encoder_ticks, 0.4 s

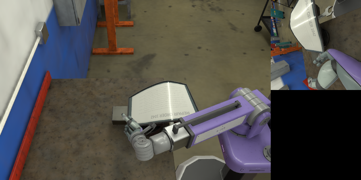R joints -25 93 55 117 98 59, 604 25 253, 60 -80 9, -33 -34 -88, 45, tips 15 17 122, 23 78 123, 6 77 123, -9 31 78, -18 32 70. Torso joints 696. Camera 564 708 1165, 0 -68 -73, -100 1 -1
1759,3110,55,3381,3163,2715,45,15,17,122,23,78,123,6,77,123,-9,31,78,-18,32,70,696

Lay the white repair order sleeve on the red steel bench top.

1720,3061,45,3494,3285,2720,45,15,17,122,23,77,123,6,78,123,-9,31,78,-18,33,71,696
